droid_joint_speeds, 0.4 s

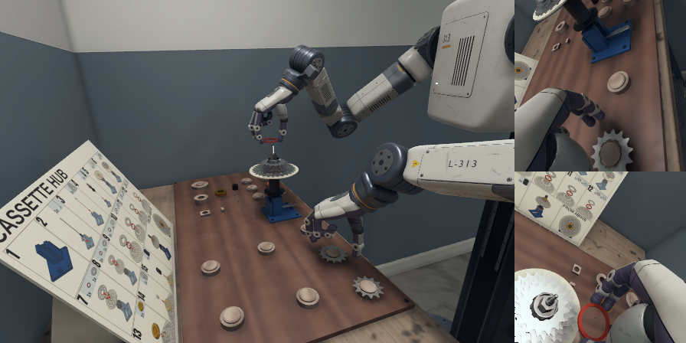R joints 47 15 -41 110 25 -101 35, 553 -38 1041, 2 0 -100, 96 27 1, 38, tips 15 19 125, 24 72 125, 6 72 125, -10 41 62, -21 40 56. L joints 46 69 -84 128 30 -42 42, 401 196 866, 1 -1 -100, -81 58 -1, 77, tips 15 0 124, 23 -92 126, 7 -92 125, -10 -40 66, -21 -39 60. Torso joints 756. Base. Camera 488 693 1210, 13 -93 -34, -99 -13 -5

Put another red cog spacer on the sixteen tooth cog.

[0.06, -0.03, -0.30, -0.11, 0.13, 0.28, -0.01, 0.76, 0.000, 0.000, 0.000, 0.000, 0.000, 0.000, 0.000, 0.000, 0.000, 0.000, 0.000, 0.000, 0.000, 0.000, 0.000, 0.00, 0.00, 0.00, 0.00, 0.00, -0.01, 0.00, 0.20, 0.000, 0.000, 0.000, 0.000, 0.000, 0.000, 0.000, 0.000, 0.000, 0.000, 0.000, 0.000, 0.000, 0.000, 0.000, -0.001, 0.000, 0.000, 0.000]
